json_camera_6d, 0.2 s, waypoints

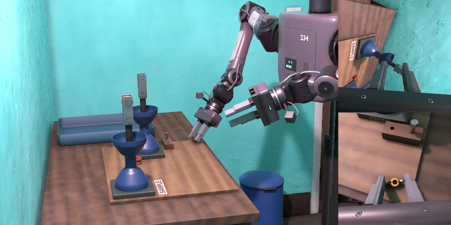R 102 98 2124, -55 83 -13, -51 -21 84, 34. L 172 15 1484, -91 39 13, -39 -73 -56, 27. Base. Camera 683, -3 -97 -26
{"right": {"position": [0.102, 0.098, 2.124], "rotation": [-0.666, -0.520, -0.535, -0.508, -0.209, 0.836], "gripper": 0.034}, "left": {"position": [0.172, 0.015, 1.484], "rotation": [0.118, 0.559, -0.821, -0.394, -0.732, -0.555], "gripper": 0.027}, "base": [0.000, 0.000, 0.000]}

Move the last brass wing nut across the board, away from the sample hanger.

{"right": {"position": [0.103, 0.102, 2.126], "rotation": [-0.666, -0.520, -0.535, -0.508, -0.209, 0.836], "gripper": 0.006}, "left": {"position": [0.172, 0.015, 1.484], "rotation": [0.118, 0.560, -0.820, -0.394, -0.732, -0.556], "gripper": 0.027}, "base": [0.000, 0.000, 0.000]}
